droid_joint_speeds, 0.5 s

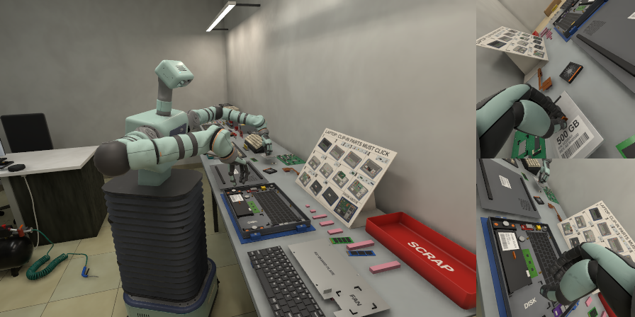R joints 58 94 -38 123 123 -63 6, 449 -247 164, 0 0 -100, 57 82 0, 20, tips 13 23 104, 17 56 105, 3 55 105. L joints 34 91 -33 92 138 -60 -38, 498 421 57, 2 -2 -100, -62 78 -3, 0, tips 13 -35 104, 17 -44 104, 4 -44 105. Torso joints 180. Base. Camera 616 -1070 534, -19 93 -32, 98 19 -3

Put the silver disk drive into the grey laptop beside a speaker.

[0.00, 0.00, 0.00, 0.00, 0.00, 0.00, 0.00, 0.76, 0.000, 0.000, 0.000, 0.000, 0.000, 0.000, 0.000, 0.000, 0.000, 0.70, -0.29, -0.49, 0.78, -1.83, 0.06, 2.66, 1.00, 0.000, 0.000, 0.000, 0.000, 0.000, 0.000, 0.000, 0.000, 0.000, 0.000, 0.000, 0.000, 0.000]
